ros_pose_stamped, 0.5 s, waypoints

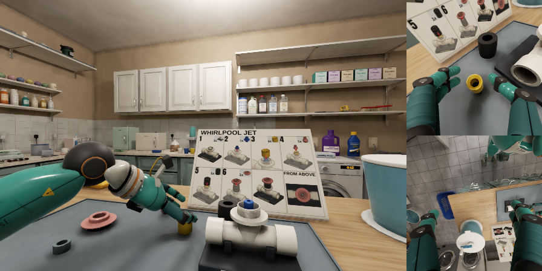R 320 -301 493, 1 0 -100, 0 100 0, 126, tips 0 -75 146, 12 74 147, -12 74 147. L 572 216 69, 73 -36 -57, -56 -80 -21, 50, tips 0 34 145, 12 -33 146, -12 -33 147. Base. Head 20 1. Camera 193 31 255, 94 34 -2, 34 -94 0
right_pose: {position: {x: 0.3203, y: -0.3006, z: 0.4930}, orientation: {x: 0.001, y: 1.000, z: 0.002, w: 0.004}}
right_gripper: {position: 0.1261}
right_thumb: {thumb_x: 0.0000, thumb_y: -0.0749, thumb_z: 0.1456}
right_index: {index_x: 0.0115, index_y: 0.0736, index_z: 0.1467}
right_middle: {middle_x: -0.0115, middle_y: 0.0736, middle_z: 0.1467}
left_pose: {position: {x: 0.5717, y: 0.2162, z: 0.0687}, orientation: {x: 0.831, y: -0.310, z: 0.460, w: 0.047}}
left_gripper: {position: 0.0499}
left_thumb: {thumb_x: 0.0000, thumb_y: 0.0339, thumb_z: 0.1453}
left_index: {index_x: 0.0115, index_y: -0.0329, index_z: 0.1464}
left_middle: {middle_x: -0.0115, middle_y: -0.0334, middle_z: 0.1466}
base: {forward: 0.0000, left: 0.0000, turn_left: 0.000}
head: {pan: 0.347, tilt: 0.020}

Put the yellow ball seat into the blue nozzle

left_pose: {position: {x: 0.5750, y: 0.2166, z: 0.0617}, orientation: {x: 0.832, y: -0.307, z: 0.460, w: 0.044}}
left_thumb: {thumb_x: 0.0000, thumb_y: 0.0343, thumb_z: 0.1451}
left_index: {index_x: 0.0115, index_y: -0.0325, index_z: 0.1464}
left_middle: {middle_x: -0.0115, middle_y: -0.0336, middle_z: 0.1467}
base: {forward: -0.0001, left: 0.0001, turn_left: 0.000}
head: {pan: 0.344, tilt: 0.020}
